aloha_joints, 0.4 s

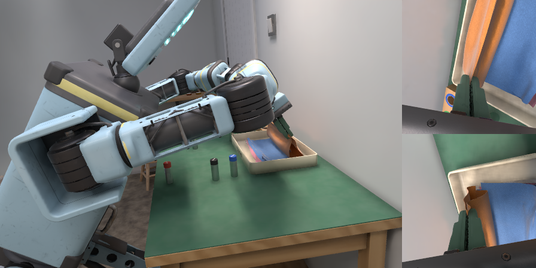R joints 138 4 -92 83 71 -85 -9, 613 49 896, 52 -1 -86, -86 2 -52, 2. L joints 139 51 -94 107 -106 75 -33, 620 255 894, 52 -1 -86, -85 2 -52, 2. Torso joints 262. Base. Camera 281 -805 1178, 7 96 -27, 99 -10 -11
[2.423, 0.895, -1.643, 1.862, -1.854, 1.316, -0.584, 0.02, 2.403, 0.069, -1.606, 1.441, 1.243, -1.479, -0.158, 0.02, 0.262, 0.000, 0.000, 0.000]

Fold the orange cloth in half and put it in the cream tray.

[2.395, 0.937, -1.655, 1.951, -1.889, 1.312, -0.531, 0.05, 2.378, 0.087, -1.625, 1.534, 1.221, -1.484, -0.078, 0.00, 0.262, 0.000, 0.000, 0.000]
